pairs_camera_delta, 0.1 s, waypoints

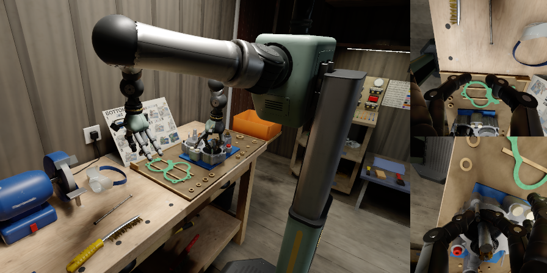R 35 52 1125, -10 90 43, -97 -18 15, 8, tips 0 -15 145, 23 78 144, 0 10 147, -23 79 145. L -251 50 857, -4 92 40, -79 -27 55, 21, tips 0 20 145, 23 -101 131, 0 -18 146, -23 -102 129. Base. Camera 632, 4 -91 -40

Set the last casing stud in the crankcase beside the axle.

R: position x=+0 y=+0 z=+0 rotation rx=-0.2 ry=-0.5 rz=+0.0 grip=+14 thumb thumb_x=+0 thumb_y=-7 thumb_z=+0 index index_x=+0 index_y=+16 index_z=-9 middle middle_x=+0 middle_y=+8 middle_z=+0 ring ring_x=+0 ring_y=+15 ring_z=-9 | L: position x=+0 y=+0 z=+0 rotation rx=-0.1 ry=+0.8 rz=+0.4 grip=+1 thumb thumb_x=+0 thumb_y=+1 thumb_z=+0 index index_x=+0 index_y=-2 index_z=-2 middle middle_x=+0 middle_y=+0 middle_z=+0 ring ring_x=+0 ring_y=+0 ring_z=+0 | base forward=+0 left=+0 turn_left=+0.0
